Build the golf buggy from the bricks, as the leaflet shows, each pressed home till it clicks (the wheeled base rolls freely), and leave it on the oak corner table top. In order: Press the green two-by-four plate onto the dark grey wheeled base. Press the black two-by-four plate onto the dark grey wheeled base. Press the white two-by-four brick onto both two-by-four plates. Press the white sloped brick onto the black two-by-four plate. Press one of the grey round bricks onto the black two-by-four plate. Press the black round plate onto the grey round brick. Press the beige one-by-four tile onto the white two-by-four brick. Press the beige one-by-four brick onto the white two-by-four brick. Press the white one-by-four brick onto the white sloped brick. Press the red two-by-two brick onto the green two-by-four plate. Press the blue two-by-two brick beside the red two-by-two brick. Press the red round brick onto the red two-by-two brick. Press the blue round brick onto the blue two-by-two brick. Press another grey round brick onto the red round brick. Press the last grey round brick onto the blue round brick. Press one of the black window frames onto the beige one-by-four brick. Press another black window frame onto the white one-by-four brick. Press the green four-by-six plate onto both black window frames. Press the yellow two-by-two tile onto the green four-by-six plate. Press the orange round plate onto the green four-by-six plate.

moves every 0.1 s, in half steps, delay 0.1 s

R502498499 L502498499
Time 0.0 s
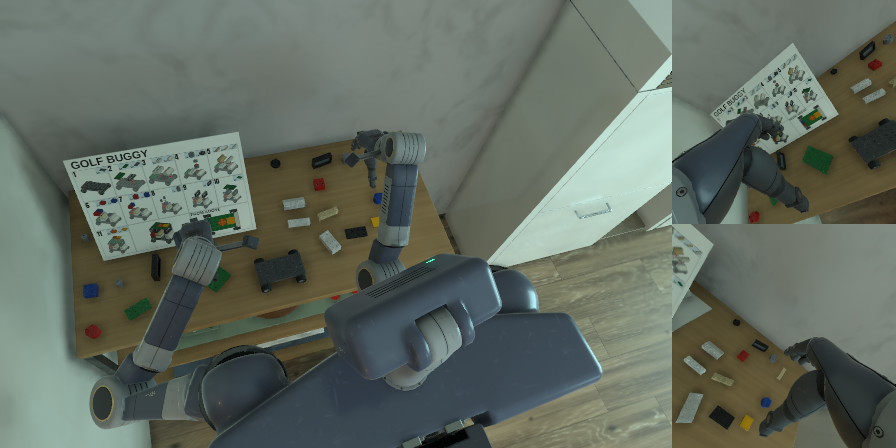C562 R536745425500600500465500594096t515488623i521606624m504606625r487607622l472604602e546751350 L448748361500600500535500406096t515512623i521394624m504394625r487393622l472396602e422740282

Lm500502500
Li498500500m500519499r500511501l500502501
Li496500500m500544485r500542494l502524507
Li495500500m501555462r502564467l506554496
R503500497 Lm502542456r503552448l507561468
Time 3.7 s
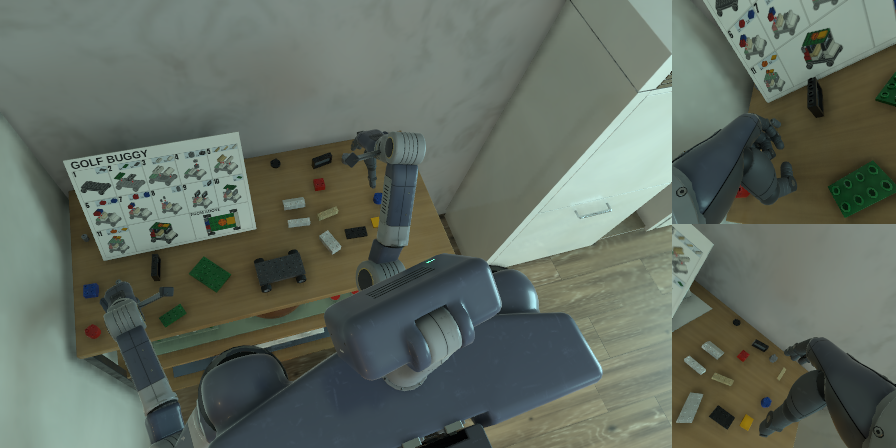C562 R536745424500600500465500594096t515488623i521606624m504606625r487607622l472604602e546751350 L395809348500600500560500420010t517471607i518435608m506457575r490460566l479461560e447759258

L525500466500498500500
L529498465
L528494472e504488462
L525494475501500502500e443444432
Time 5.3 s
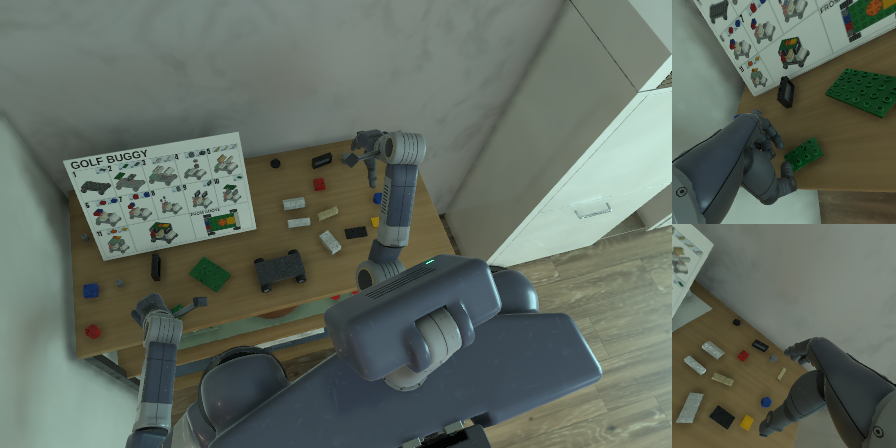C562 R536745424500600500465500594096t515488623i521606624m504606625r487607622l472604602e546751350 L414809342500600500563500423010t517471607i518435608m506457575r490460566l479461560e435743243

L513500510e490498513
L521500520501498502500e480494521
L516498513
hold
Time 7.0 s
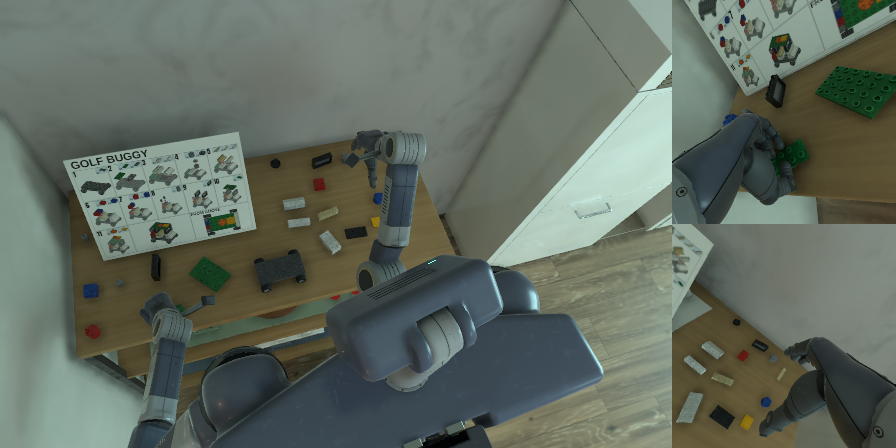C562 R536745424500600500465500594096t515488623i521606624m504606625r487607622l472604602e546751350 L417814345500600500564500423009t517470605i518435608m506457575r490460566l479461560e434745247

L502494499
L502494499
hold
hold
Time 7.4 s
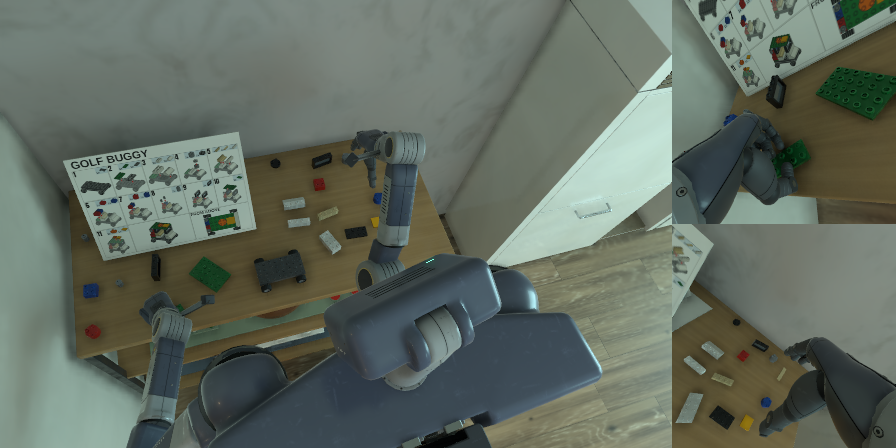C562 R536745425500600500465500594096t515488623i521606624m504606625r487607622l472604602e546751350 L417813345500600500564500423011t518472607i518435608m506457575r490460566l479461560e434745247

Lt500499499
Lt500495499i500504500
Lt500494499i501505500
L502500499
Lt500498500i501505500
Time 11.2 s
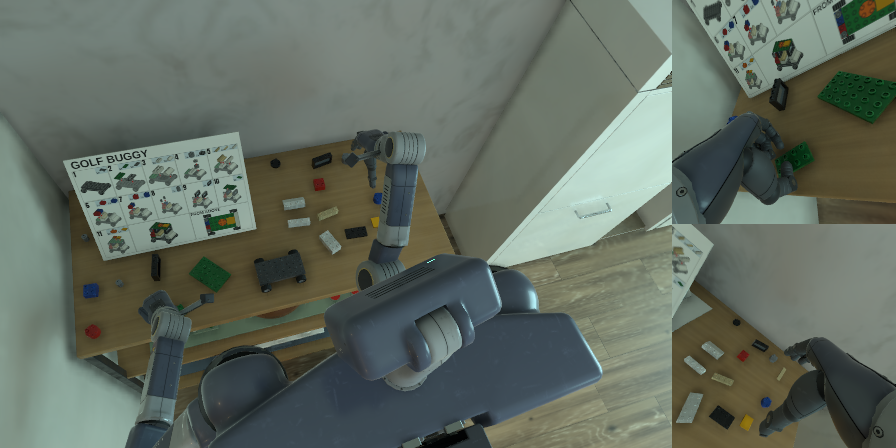C562 R536745424500600500465500594096t515488623i521606624m504606625r487607622l472604602e546751350 L417810345500600500564500423010t518471607i517434608m507457573r490460565l478460558e433744246

L502490499l500501501
hold
hold
L504508499500502500500
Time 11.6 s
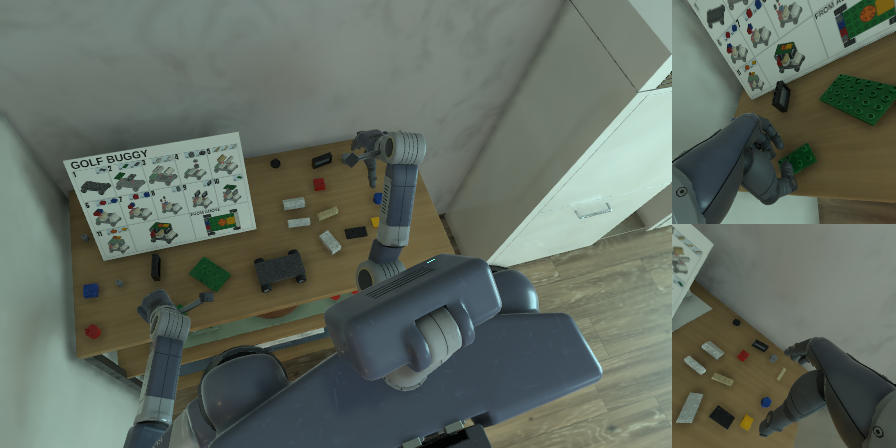C562 R536745424500600500465500594096t515488623i521606624m504606625r487607622l472604602e546751350 L417809345500600500564500423011t518471607i517434608m507457574r490460566l478461559e433743246

L506518498l501500500
L506520498500502500500
L504514499
L502508499
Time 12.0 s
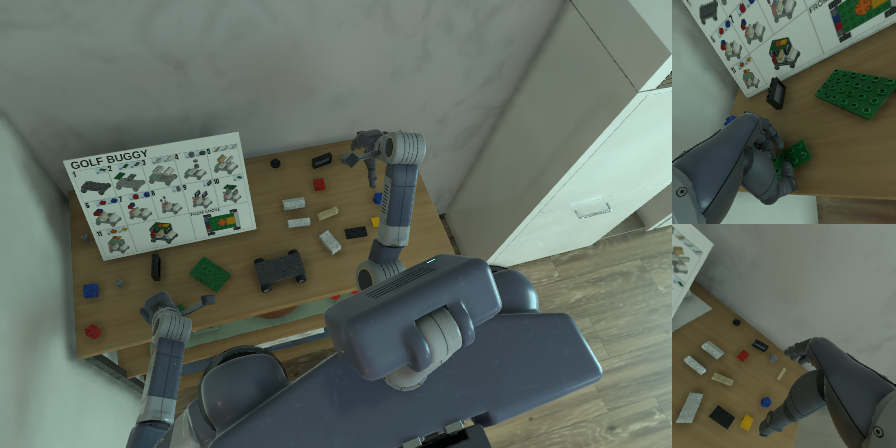C562 R536745424500600500465500594096t515488623i521606624m504606625r487607622l472604602e546751350 L418813345500600500563500422011t518471607i517434608m507457574r490460566l479461559e434744246

L502506499
hold
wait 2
Lt500495500i501505500
hold
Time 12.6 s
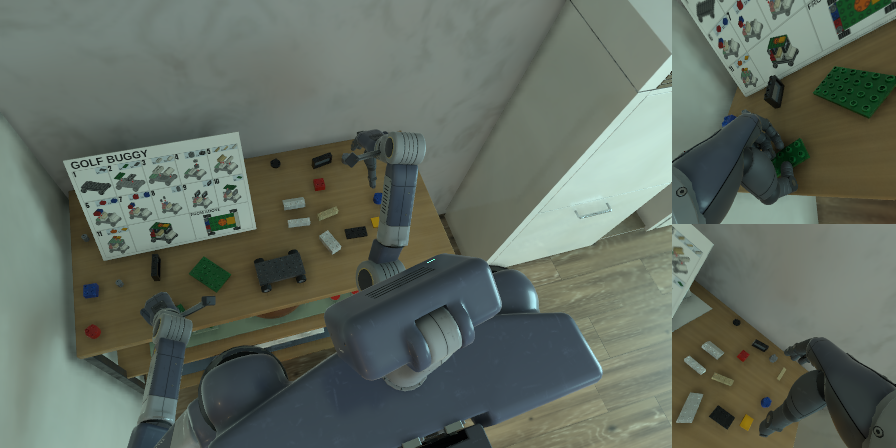C562 R536745424500600500465500594096t515488623i521606624m504606625r487607622l472604602e546751350 L418814345500600500563500422010t518471607i517434608m507457574r490460566l479461559e434745247

Li501505500
Lt500501499i500502499
Lt500499498i500504497m500500498r500500499l500500499
Lt500498498m500500497r500500497l500500497
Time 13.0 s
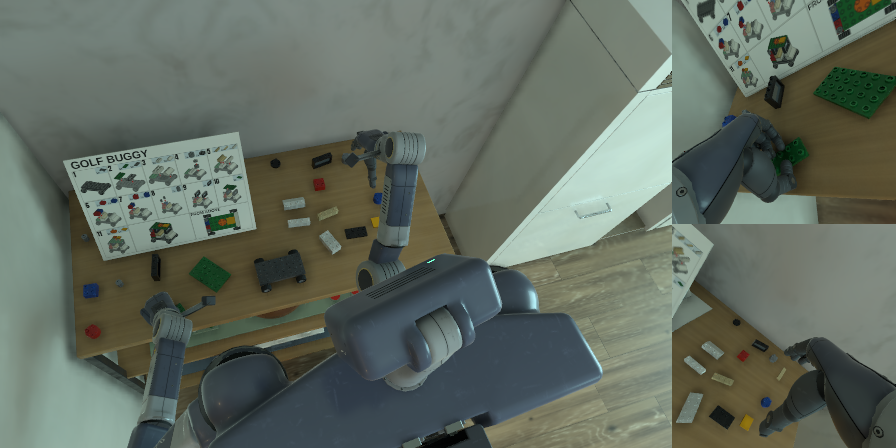C562 R536745424500600500465500594096t515488623i521606624m504606625r487607622l472604602e546751350 L418814345500600500563500422007t518469607i518437609m507457574r490460566l479461559e434745247

Li501503499m500500497
Lt500498499m500500497r500500497
Lm500500497r500499498l500499498
L502500499
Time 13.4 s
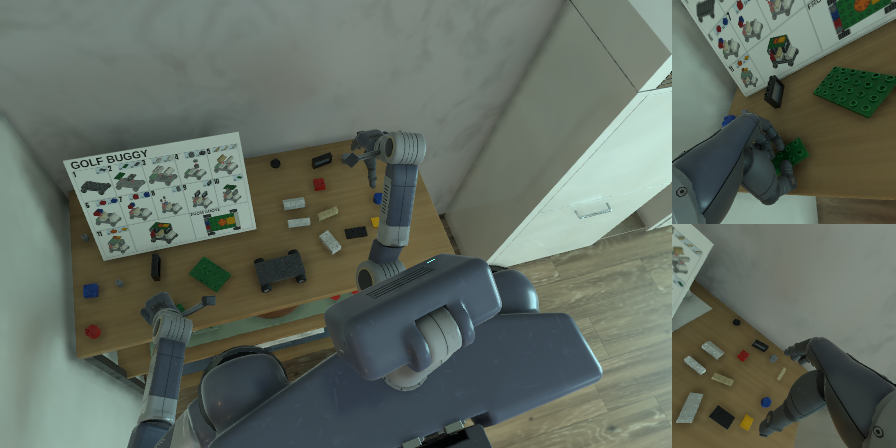C562 R536745424500600500465500594096t515488623i521606624m504606625r487607622l472604602e546751350 L418814345500600500563500422007t518469606i518438608m507457570r491460562l479461556e434745247

Lr499499499
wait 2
L502492499
L502482499
L510468505497508499500e471476509
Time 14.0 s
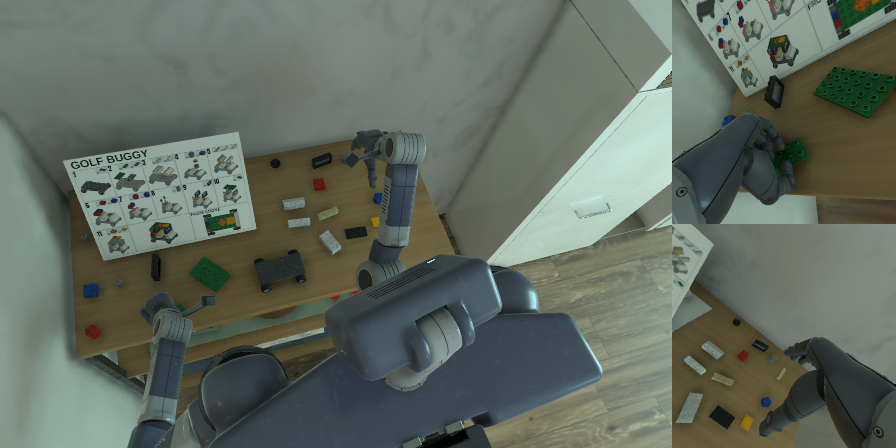C562 R536745424500600500465500594096t515488623i521606624m504606625r487607622l472604602e546751350 L418813345500600500563500422007t518469606i518438608m507457568r490459561l478460555e434744246

L527458513492518497500e452462521
L551458527484538491500e435448547
L573462538478556487500e424436575
L587468545477562481500t500497499m500499499r500500499e430434596
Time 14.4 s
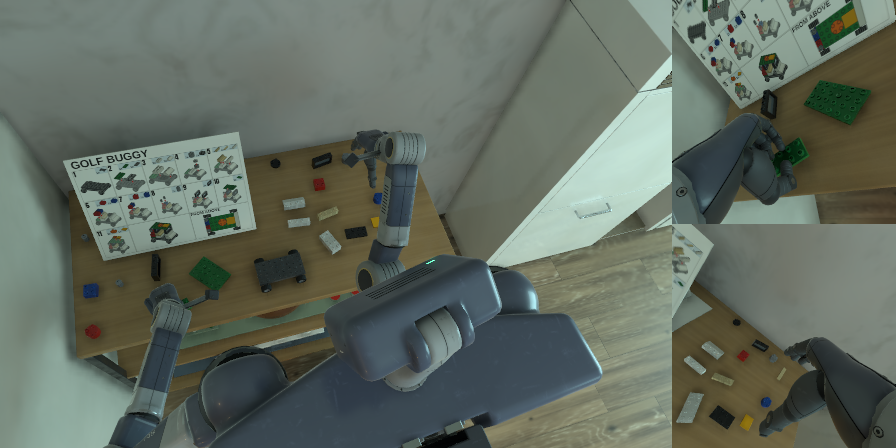C562 R536745424500600500465500594096t515488623i521606624m504606625r487607622l472604602e546751350 L424806348503600493550492414007t518469606i518438608m507457568r490459561l478460555e425737251

L594476549479562478500i500504498m500499498r500500498l500500499
L597480550482562477500
L597486550486562475500t500496498i500505498m500500498r500499498l500499498
L598488547498562477500
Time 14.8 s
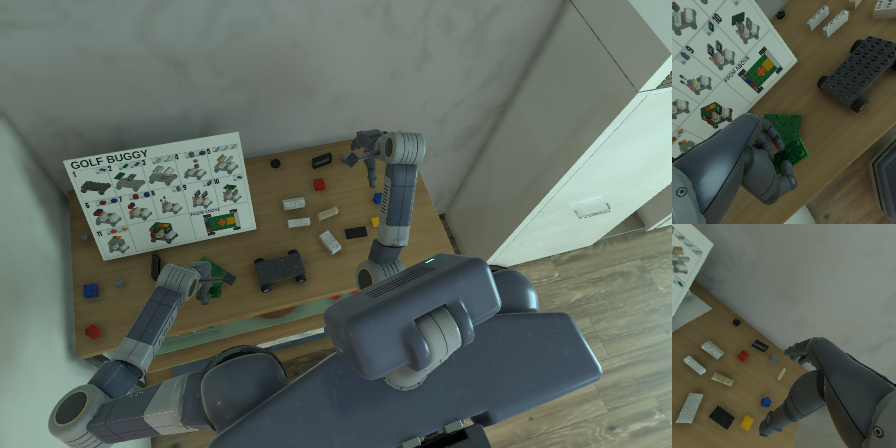C562 R536745425500600500465500594096t515488623i521606624m504606625r487607622l472604602e546751350 L444800358510596473502473404008t518469607i518438608m507456567r490459560l478460554e413725274

L600492547506562478500
L601494544515562483500e522522571
L600498542523562489500e526522565
L599500543529562493500e532526560
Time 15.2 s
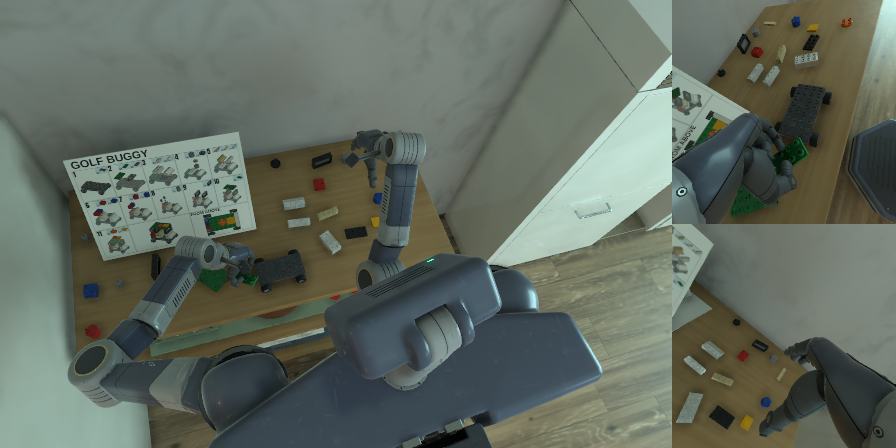C562 R536745424500600500465500594096t515488623i521606624m504606625r487607622l472604602e546751350 L466798368510595471453479415007t518469607i518438608m507456566r490458558l478459553e416728293

L597504539531562496500e538528558
L592508537530562499500e542524563
L585512535529560502500e545518564
L566516526522548502500e540514553
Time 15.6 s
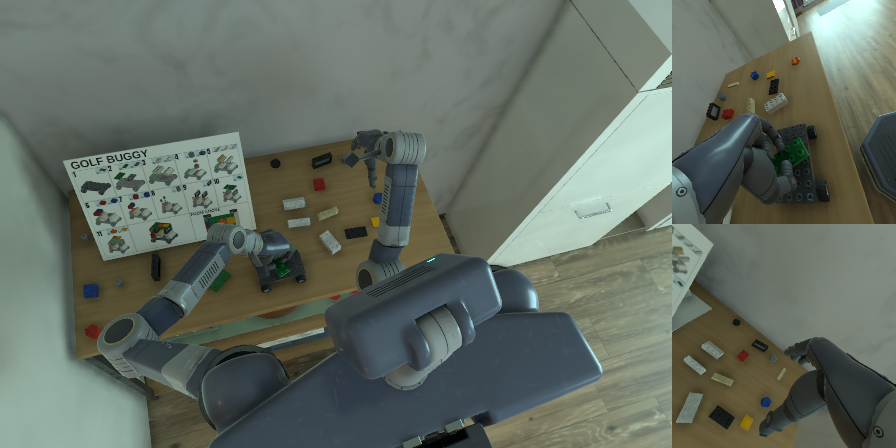C562 R536745424500600500465500594096t515488623i521606624m504606625r487607622l472604602e546751350 L489800379503600491414498449007t518469607i518438608m507456566r490458558l478459553e426734310

L543518515514532503500
L522512506507516502500
Lt500497499i501504498
hold
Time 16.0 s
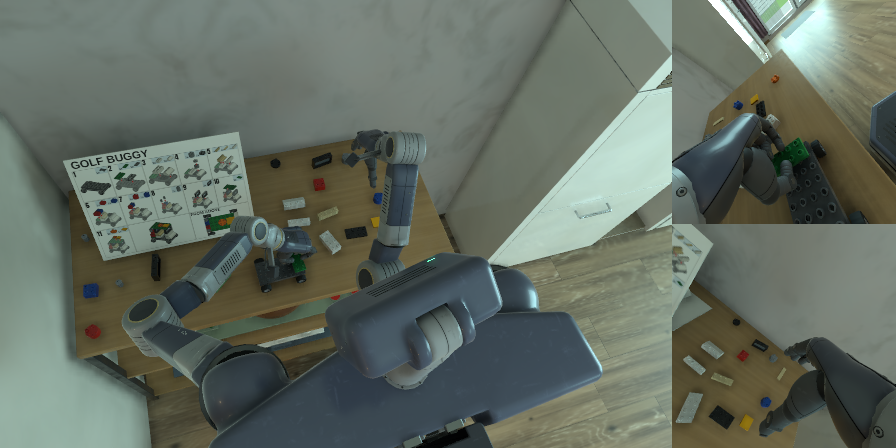C562 R537745425500600500465500594096t515488623i521606624m504606625r487607622l472604602e546751350 L497803383500600500405500468007t518469607i518438608m507456566r490458558l478459553e431735315

Lt500498499i501503498m500500501r500500501l501501501
Lm500500502r500501501
hold
L501500497501502502500r500500501l500500501
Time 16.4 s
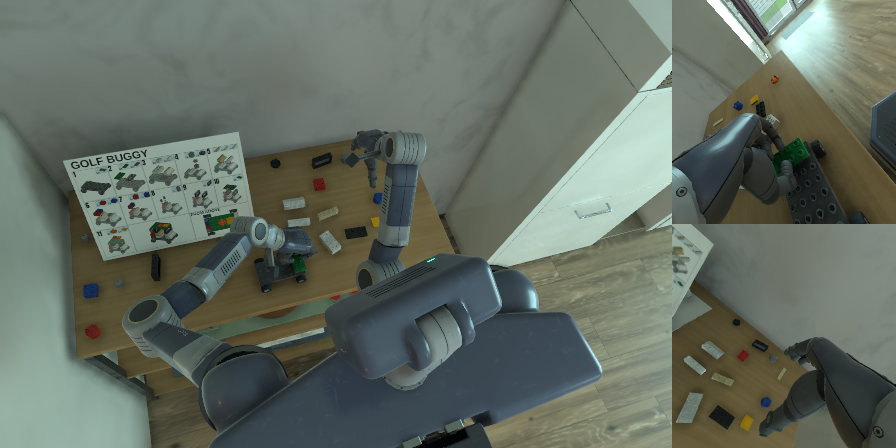C562 R536745425500600500465500594096t515488623i521606624m504606625r487607622l472604602e546751350 L497803383500600500405500468007t518469607i518438608m507456567r490458559l479460554e431735315

L500504494499506503500
L500504494
L501504497500502500500
L501504497
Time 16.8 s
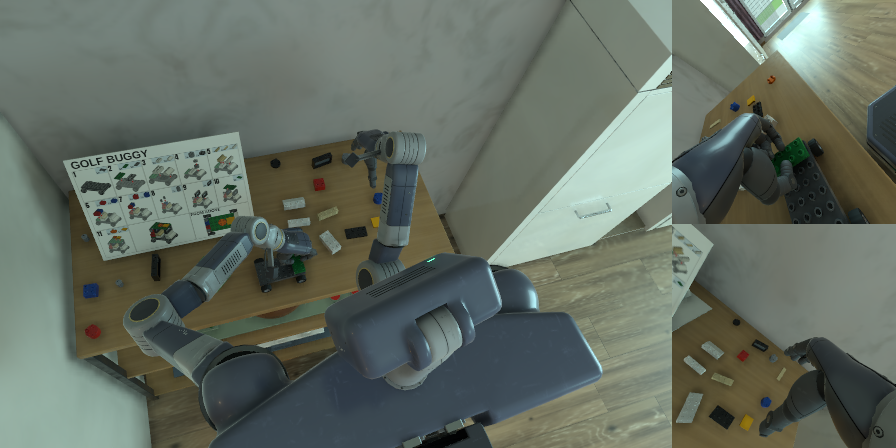C562 R536745425500600500465500594096t515488623i521606624m504606625r487607622l472604602e546751350 L497804383499600499404499471007t518469607i518438608m507456567r490458560l478460554e431735315

L501504497
hold
L500502500
hold
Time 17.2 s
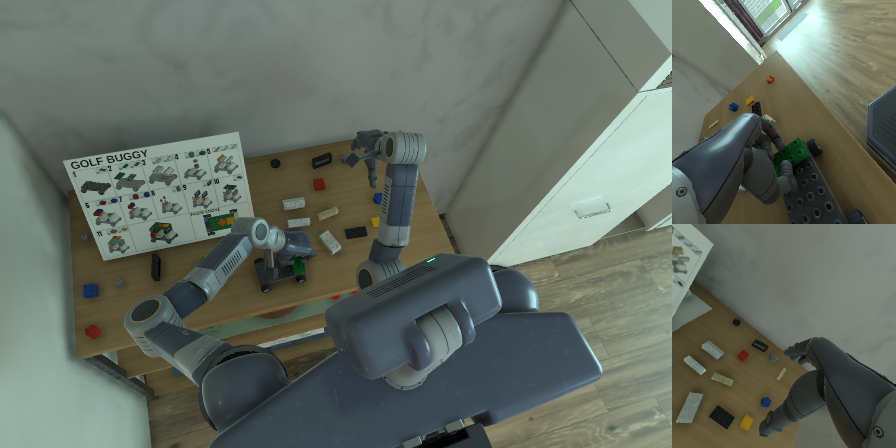C562 R536745425500600500465500594096t515488623i521606624m504606625r487607622l472604602e546751350 L497805382499600500404499471007t518469607i518438608m507456567r490458560l478460554e431736315

hold
hold
L499504498
L499510498t500497499i500504499
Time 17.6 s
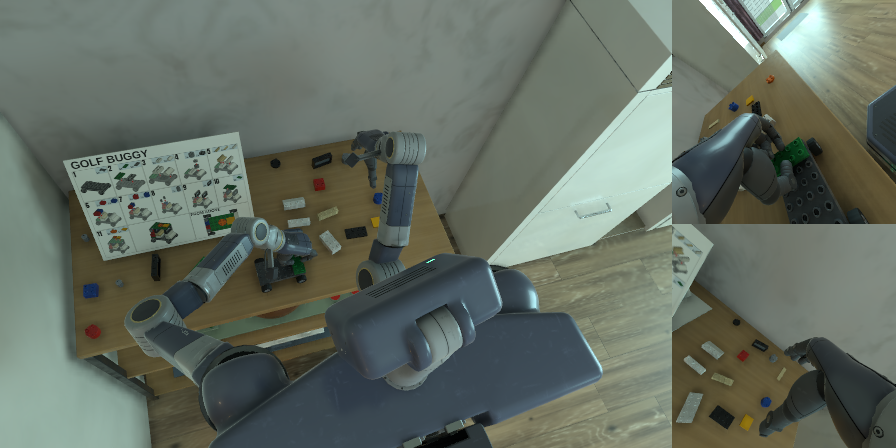C562 R537745424500600500465500594096t515488623i521606624m504606625r487607622l472604602e546751350 L497805383499600500404499471007t518469606i518437608m507456567r490458560l478460554e431736315

L499514498
L501516497t500496499m500500499r500500499l501500499
L499520498500500500500
L497526499m500500498r500500498
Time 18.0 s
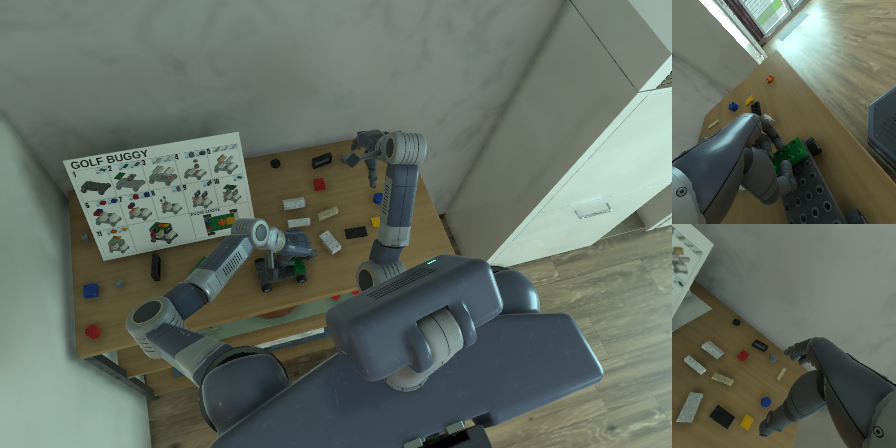C562 R537745424500600500465500594096t515488623i521606624m504606625r487607622l472604602e546751350 L498806383500600500404500471008t518469606i518437607m507456567r490458560l479460554e432737315

L497530499i501505499
L497528499
hold
hold
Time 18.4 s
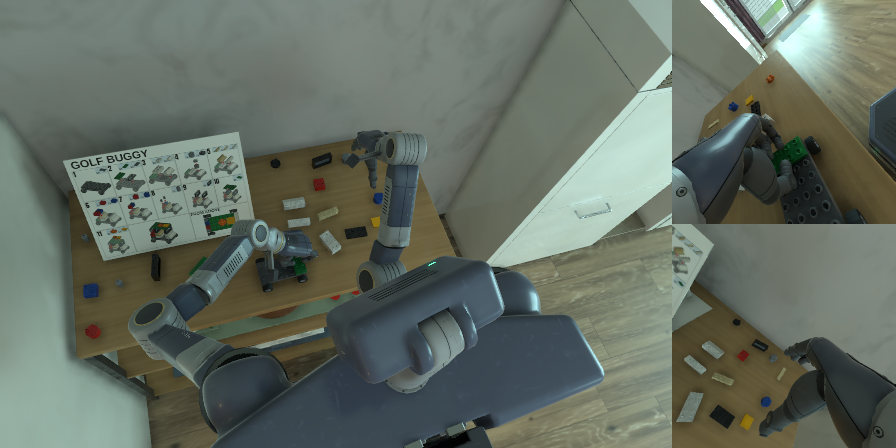C562 R537745424500600500465500594096t515488623i521606624m504606625r487607622l472604602e546751350 L498807383501600500404501471008t518469605i518437606m507456565r490458559l479460553e433738315

L497518497
L497510497
L497504497
L497498497
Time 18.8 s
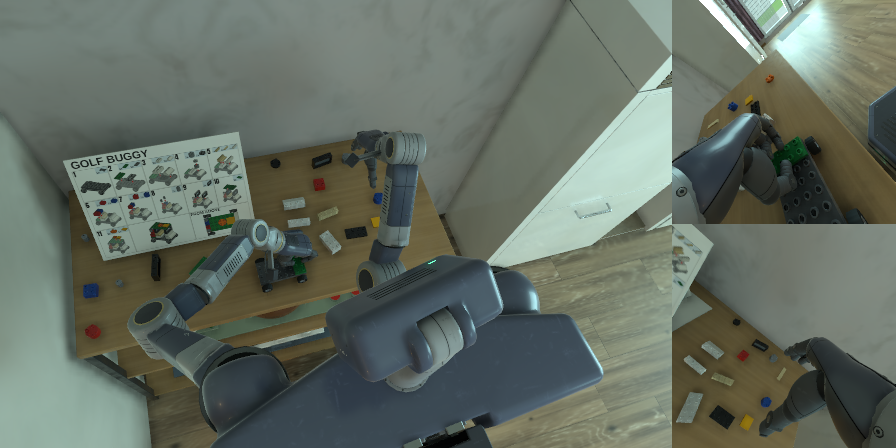C562 R536746425500600500465500594096t515488623i521606624m504606625r487607622l472604602e546751350 L497807383500600500404500471008t518469606i518437607m507456565r490458559l479460553e432737315

L499496498
hold
L501496497t500497498i500503499
Lm500500501r500500501
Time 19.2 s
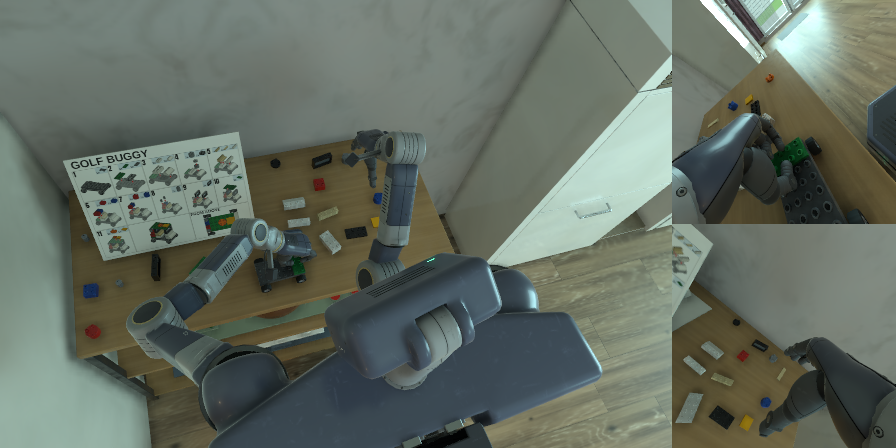C562 R536745425500600500465500594096t515488623i521606624m504606625r487607622l472604602e546751350 L497806383500600500404500471008t518470607i518438608m507456565r490458559l479460553e432737315

Lm500500502l500500501
hold
hold
hold
R507480497503500501500 L502498499t500499499i500502499
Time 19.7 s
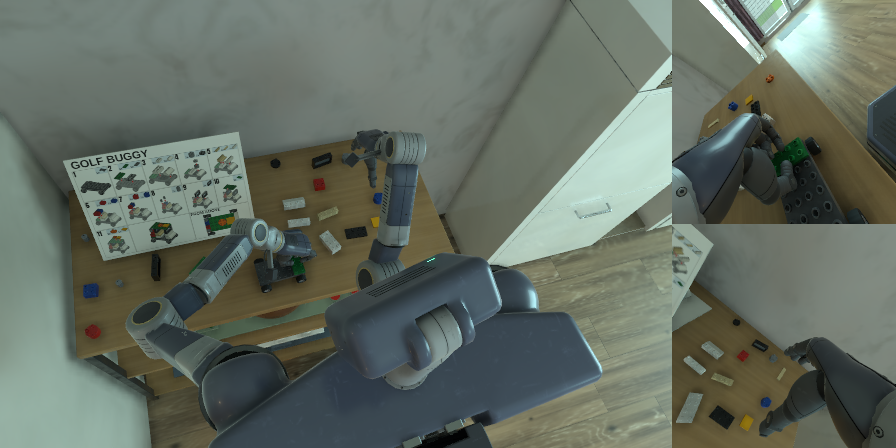C562 R536745425500600500465500594096t515488623i521606624m504606625r487607622l472604602e546751350 L497806382500600500404500471008t518470607i518438608m507456567r490458560l478460554e432737314

R516462498510502503500 L502496499t500501500i500501500
R540452497522506506500 L501494497t500502500i500498500e498492505
R564454494533508508500 L501492497t500503501i500497500
R583464493542508509500 L501486497t500502500r500500501
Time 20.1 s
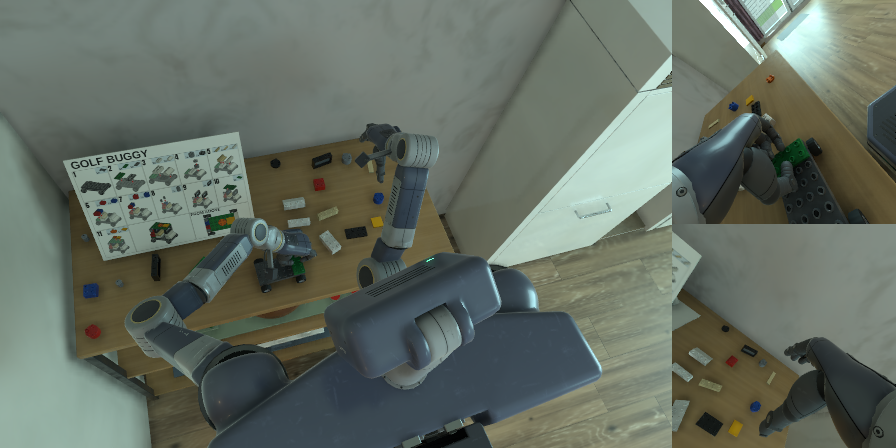C562 R542737425497599512468488594096t515488623i521606624m504606625r487607622l472604602e546751351 L497805383500600500404500471009t518471607i518437608m507456567r490458560l478460554e431736315

R592476494547510510500 L504480500500498500500m500501503r500501503l500501502
R583488493544510508500 L517480510500482500500t500499499m500501505r500501505l501502503
R564496494535508508500 L534484521500462500500m500500505
R535498497520504503500 L547490531500448500500m500500504l501501502
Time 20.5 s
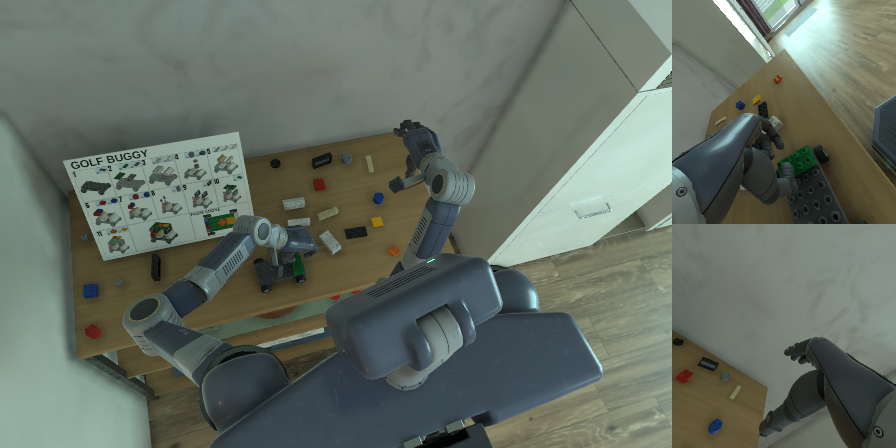C562 R561732425493589544477455586096t515488623i521606624m504606625r487607622l472604602e556760342 L500802384500600499408500462011t518472607i518435608m507457571r490459563l479461557e431735315

R513500499506502500500 L558494539500440500500r500500502e527504530
L564496543502438499500l500500501e546524529
L564498543502436499500e560534528
L564502543502436499500l500499501
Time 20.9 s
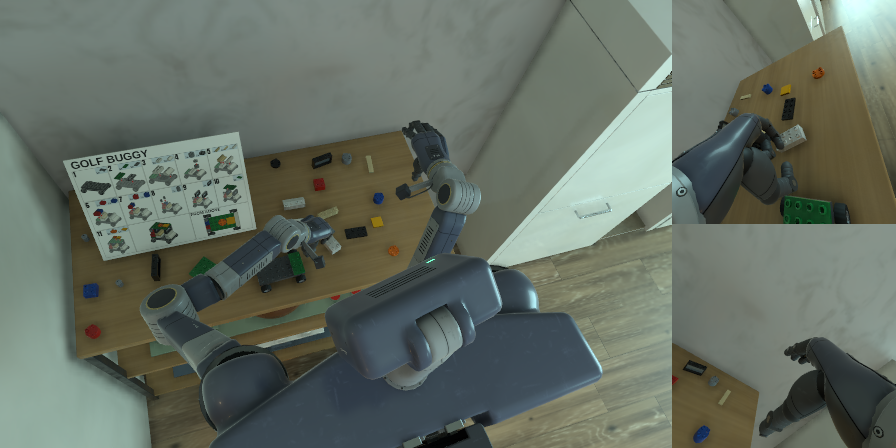C562 R563732425493587549478450584096t515488623i521606624m504606625r487607622l472604602e559763338 L514801395500600499439499421010t518471607i518435608m507457574r490460566l479462558e440738323

L566504543503436501500
L564508542501436502500l500499501
L562512542501434502500e603508543
L560516543503434501500e611494547
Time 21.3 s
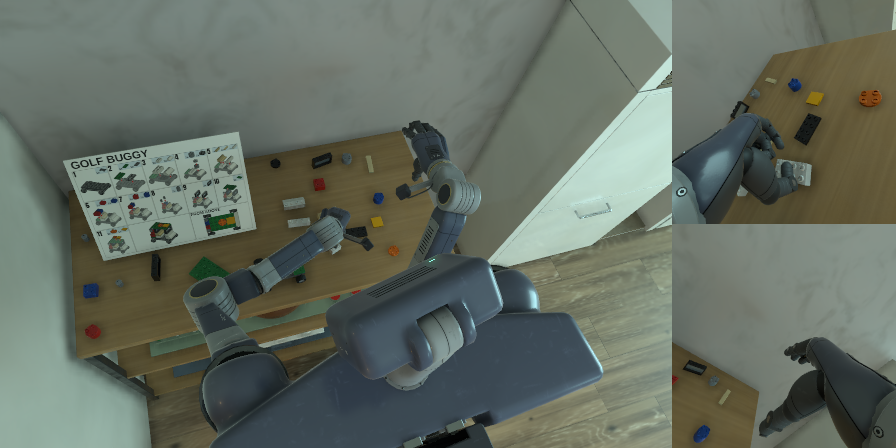C562 R564732425493587549478450584096t515488623i521606624m504606625r487607622l472604602e559763338 L527802403500600499477499403010t518471607i518435608m507457574r490460566l479461559e455743329

L557520540503438501500e617486540
R499498496 L543528528501452502500
L527530515501468502500
L510518505503482501500
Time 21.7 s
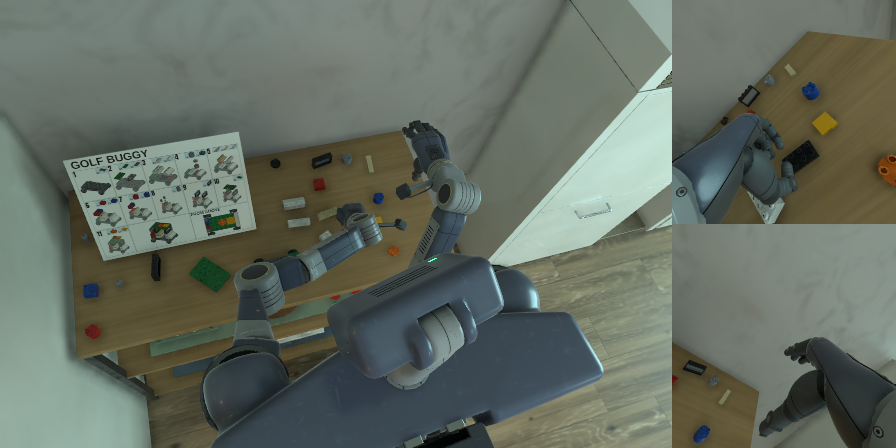C562 R564732425493587549478450584096t515488623i521606624m504606625r487607622l472604602e559763338 L538807412500600499517499401010t518471607i518435608m507457574r490460566l479461559e479741337

L502504499502494499500
hold
hold
hold
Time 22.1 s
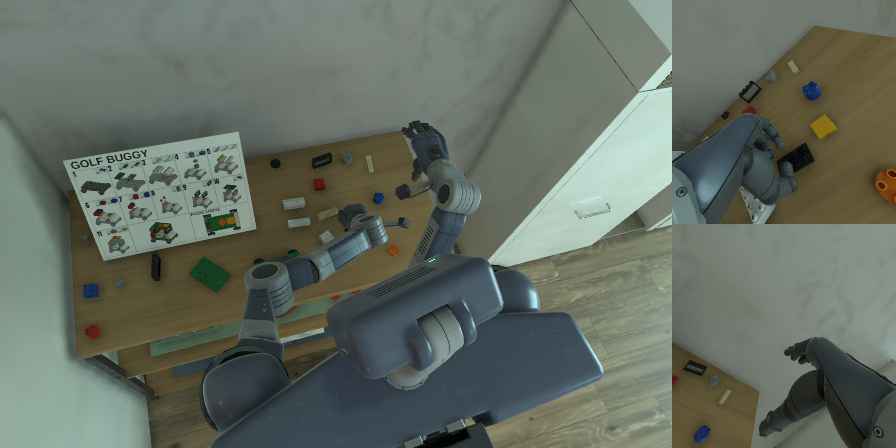C562 R563732425493587549478450584096t515488623i521606624m504606625r487607622l472604602e559763338 L539809412500600500522500402010t518471607i518435608m507457574r490460566l479461559e484740338

hold
L499500496
R500496496 L496500495
hold
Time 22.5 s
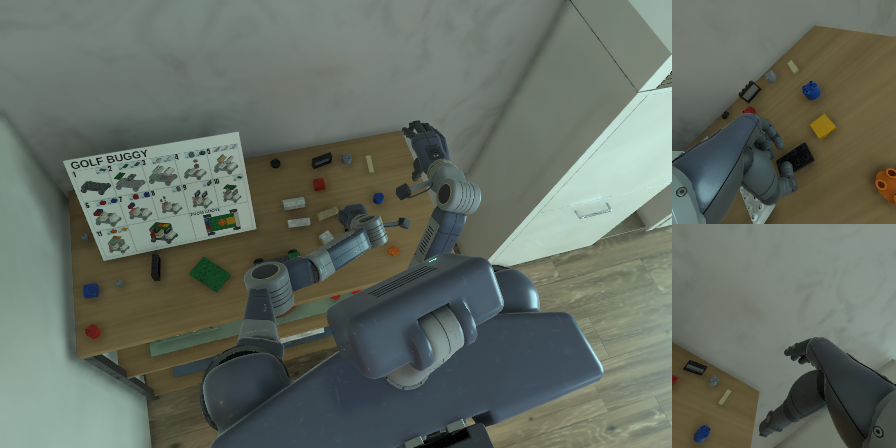C562 R564732425493587549478450584096t515488623i521606624m504606625r487607622l472604602e559763338 L539809412500600500522500402010t518471607i518435608m507457574r490460566l479461559e484740337

R499498496
hold
hold
L499508498
L499518498
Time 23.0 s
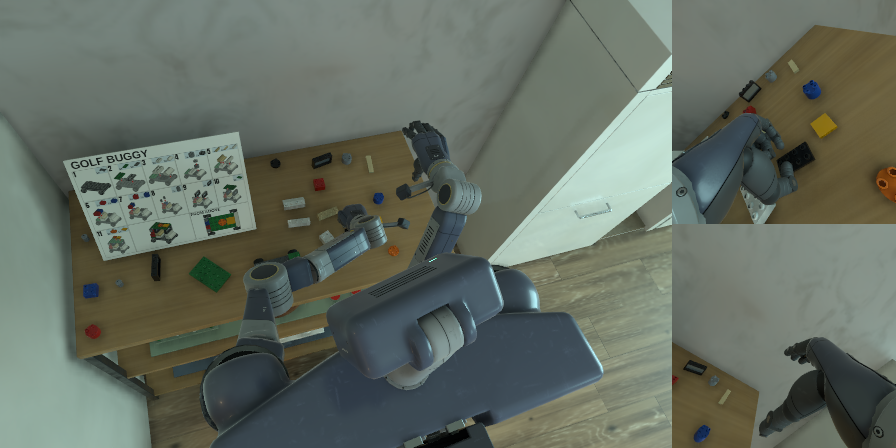C562 R564732425493587549478450584096t515488623i521606624m504606625r487607622l472604602e559763338 L539810412500600500522500402010t518471607i518435608m507457574r490460566l479461559e484741337

L499518496
L499514498
L499508498
L499504498
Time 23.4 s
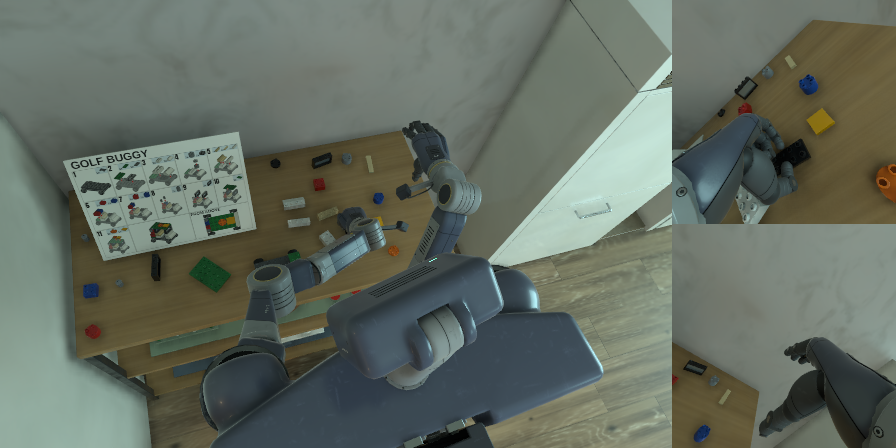C562 R564732425493587549478450584096t515488623i521606624m504606625r487607622l472604602e559763338 L539814412500600500522500402010t518471607i518435608m507457574r490460566l479461559e485741337

hold
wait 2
Lt499495500i500505500
hold
Lt500495500i500505500
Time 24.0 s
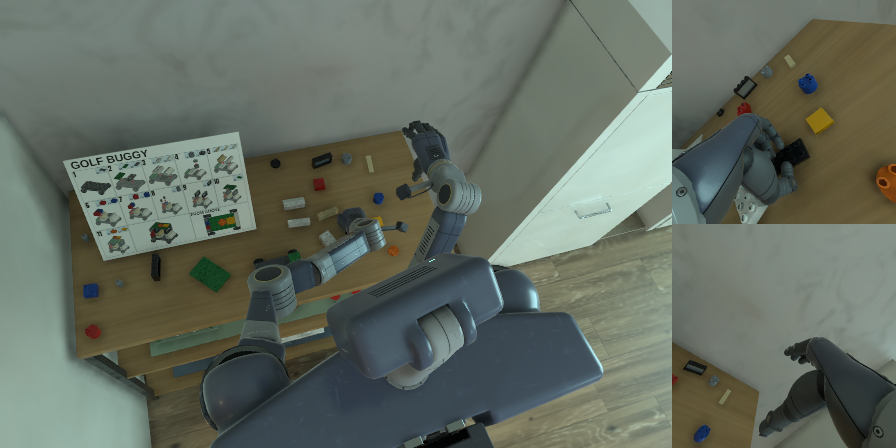C562 R564732425493587549478450584096t515488623i521606624m504606625r487607622l472604602e559763338 L539814412500600500522500402009t518471607i518436608m507457574r490460566l479461559e486741337

Lt500500499i500502499
Lt501498498i501504498m500500498r500500498l500500498
Li501504497m500500497r500500497
Lt501496498i501504498m500500497l501500497
Lt500496498m500500497r500500497
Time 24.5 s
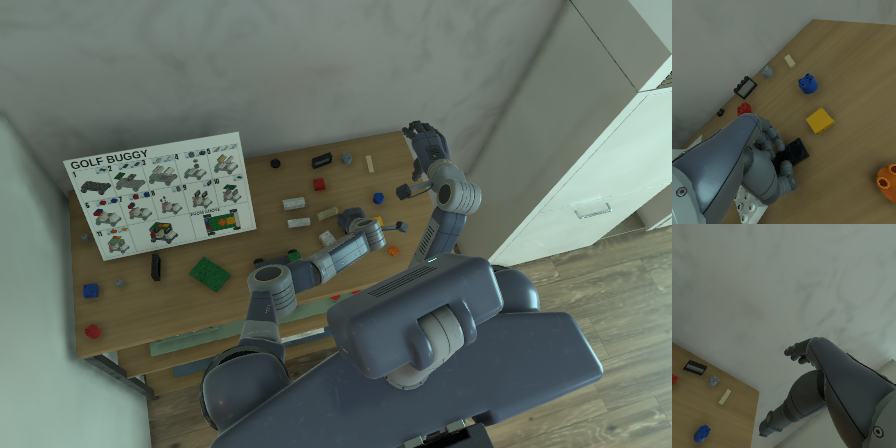C562 R564732425493587549478450584096t515488623i521606624m504606625r487607622l472604602e559763338 L539814412500600500522500402007t518469607i518438608m507457571r490460563l479461557e486741337

Lt500497499m500500497r500500497l501499498
L499500498t500498499i500503499m500500497l500499498
Lm500499498r500499498
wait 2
L499492496
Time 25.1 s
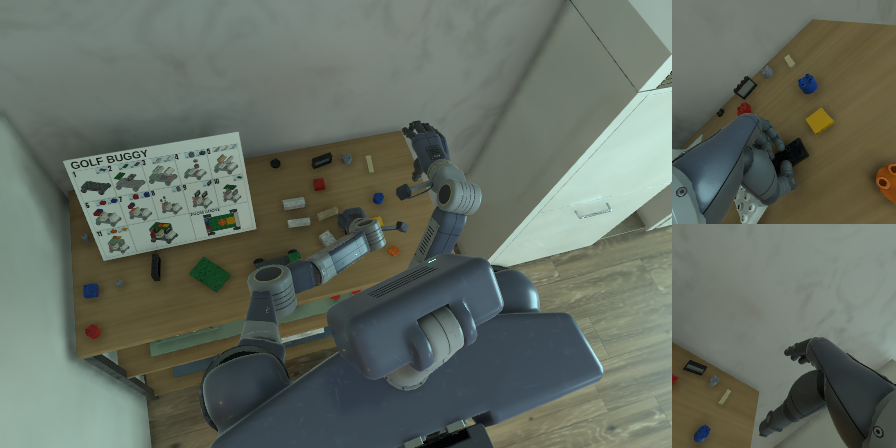C562 R564732425493587549478450584096t515488623i521606624m504606625r487607622l472604602e559763338 L539814412500600500522500402007t518469607i518438608m507456567r490459560l479460555e486741337

L499482496
L494468496500502500500
L486454491500508500500
L465444477500526500500t500497499i501504498e420502493
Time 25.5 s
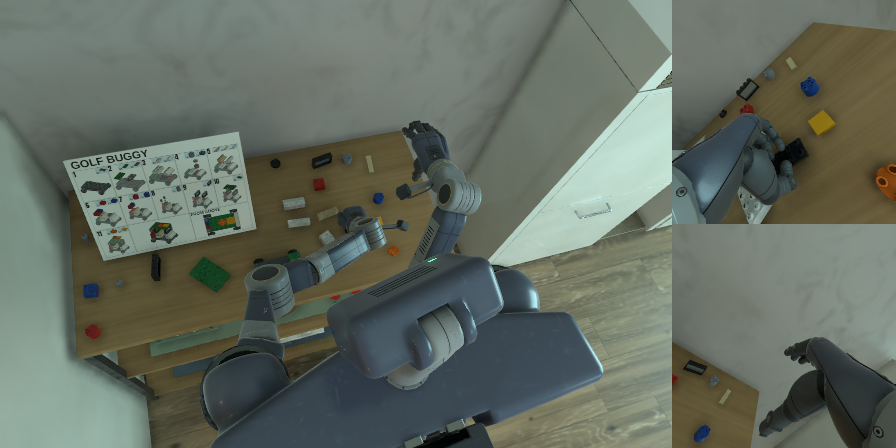C562 R564732425493587549478450584096t515488623i521606624m504606625r487607622l472604602e559763338 L538809411500600500521500402007t518469607i518438608m507456567r490459560l479460555e481741337

L443440464500544500500e383506477
L426450454500556500500m500500499l500500499e374510457
L419462446498562501500t500496498r499499499e377506443
L416472445498562501500m500500498r499499498e383496439
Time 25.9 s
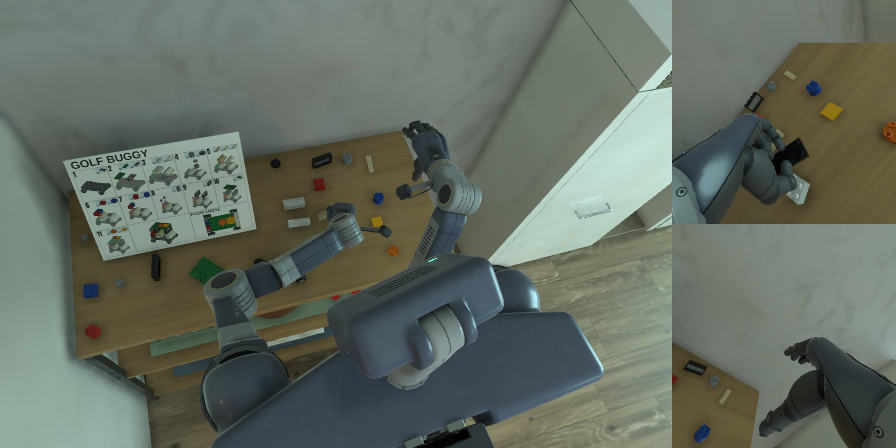C562 R563732425492587549478450584096t515488623i521606624m504606625r487607622l472604602e559763338 L527798405500600501492501400008t518469607i518438608m507456567r490459560l479460554e461743331

L413482444500562500500e391484437
L412490445499562498500r500500499l500500499e400470438
L412496446497562499500
L412504446498562501500
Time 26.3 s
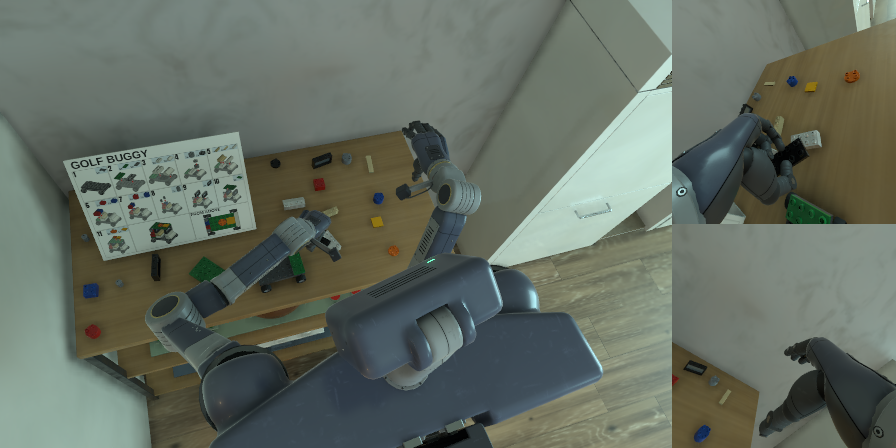C562 R563732425493587549478450584096t515488623i521606624m504606625r487607622l472604602e559763338 L505794391500600501442500418007t518469607i518438608m507456565r490458558l478460553e432738314

L415512448498562501500
L421522452498560501500
L429530457499556498500
L451534470499540498500
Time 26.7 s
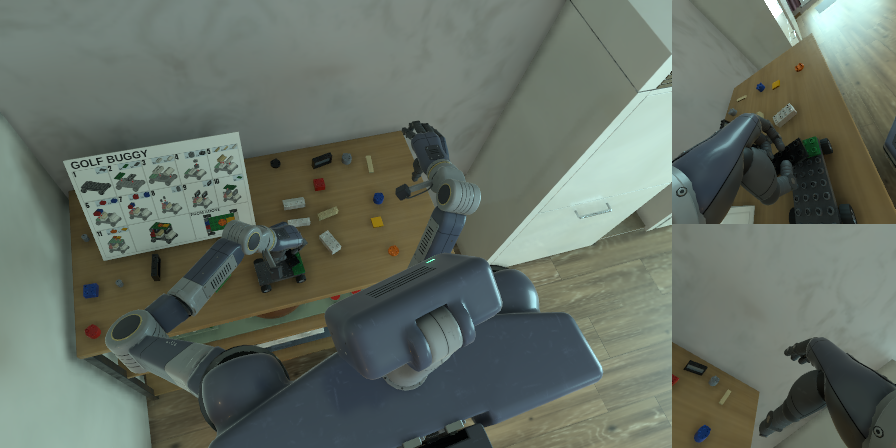C562 R563732425493587549478450584096t515488623i521606624m504606625r487607622l472604602e559763338 L487798380499600501412500453007t518469607i518438608m507456565r490458558l478460553e424735304

L474534482499522498500
L488520492498510501500
hold
L502500499
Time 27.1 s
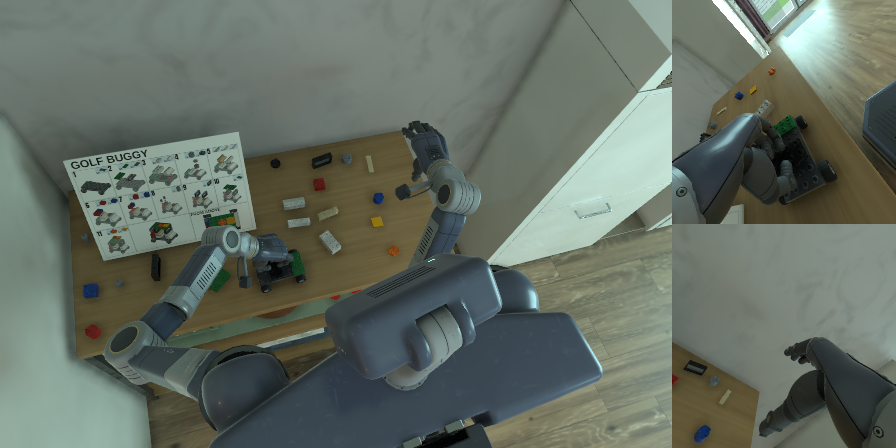C562 R563732425493587549478450584096t515488623i521606624m504606625r487607622l472604602e559763338 L482803377500600500406500467007t518469607i518438608m507456565r490458558l478460553e425737303

hold
hold
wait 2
L501498502
hold
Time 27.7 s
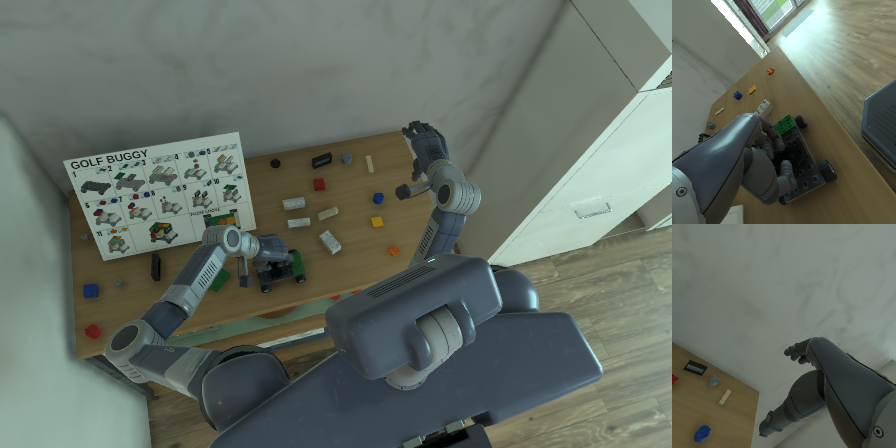C562 R563732425493587549478450584096t515488623i521606624m504606625r487607622l472604602e559763338 L482803377500600500406500467007t518469607i518438608m507456565r490458558l478460553e425737303

hold
L501500497
hold
L501502497500502500500
L499504496500506500500
L499504496
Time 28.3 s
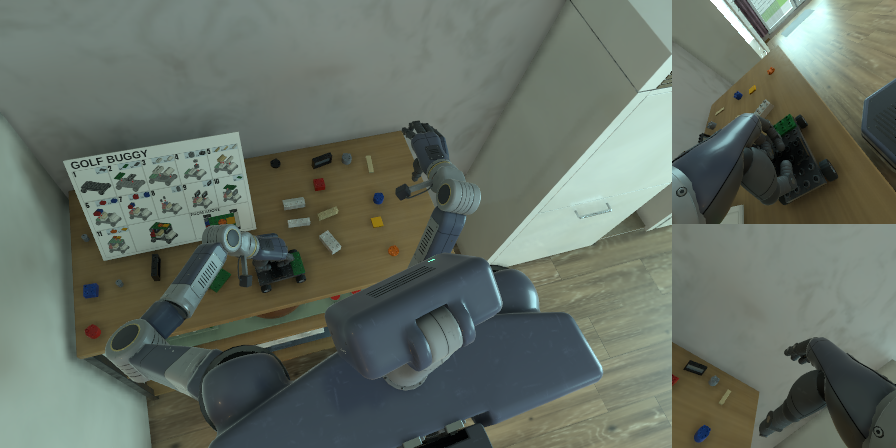C562 R563732425493587549478450584096t515488623i521606624m504606625r487607622l472604602e559763338 L482804377500600500405500467007t518469607i518438608m507456565r490458558l478460553e425737303

L501504497500502500500
hold
L502504499
hold
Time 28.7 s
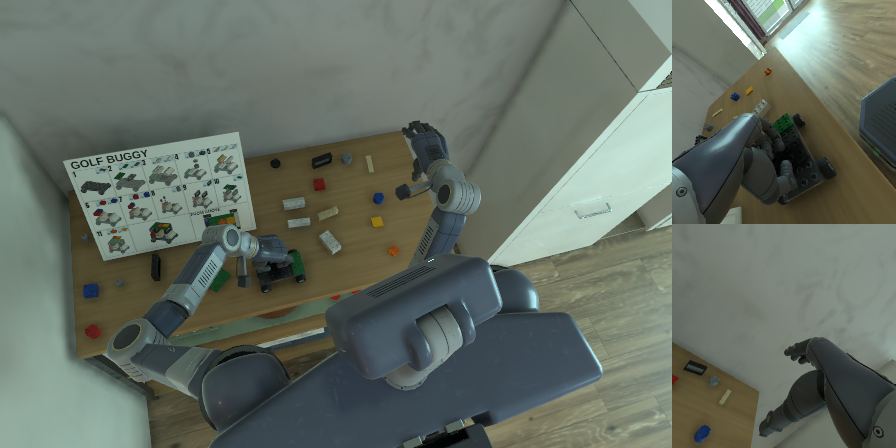C562 R563732425493587549478450584096t515488623i521606624m504606625r487607622l472604602e559763338 L482805377500600500405500470007t518469607i518438608m507456565r490458558l478460553e426738304

L501502497
hold
hold
L499506498
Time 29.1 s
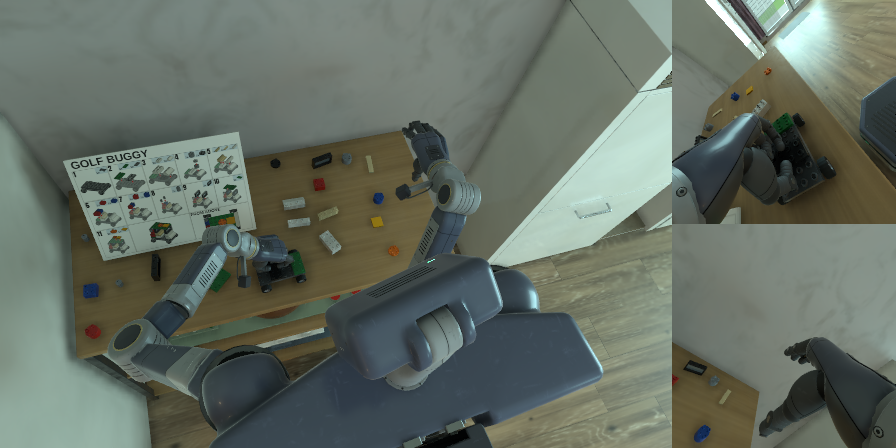C562 R563732425493587549478450584096t515488623i521606624m504606625r487607622l472604602e559763338 L482805377500600500405500469007t518469607i518438608m507456565r490458558l478460553e426738304

L499512498
L499516498
L499518498
L499520498
